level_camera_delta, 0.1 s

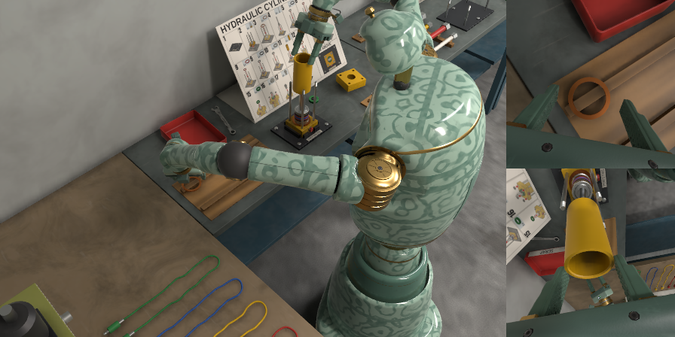R 121 962 1366, -34 89 -30, 68 1 -73, 59. L -244 1213 1103, 2 90 44, 100 -1 -2, 80. Base. Camera 1271, -3 73 68, 100 4 0

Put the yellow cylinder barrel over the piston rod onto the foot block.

R501546500501500499490 L500500500 B500500500
